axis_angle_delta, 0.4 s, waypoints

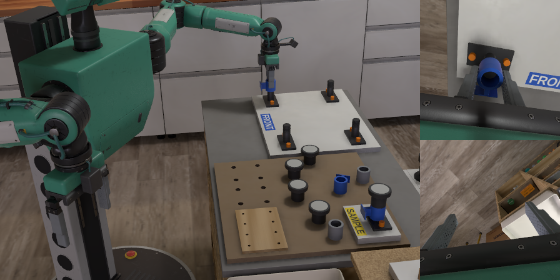R 423 -511 331, 0 0 -100, 0 100 0, 110. L 299 699 99, 0 0 -100, 51 -86 0, 37. Base. Camera 1037 -1128 942, -42 77 -48, 89 46 -5

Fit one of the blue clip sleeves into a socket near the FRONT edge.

right position: 0.0 0.0 0.0
left position: 0.0 0.1 -3.9; rotation: 0.30 -0.95 0.11 0.1; gripper: 2.6
base: 0.0 0.0 0.0
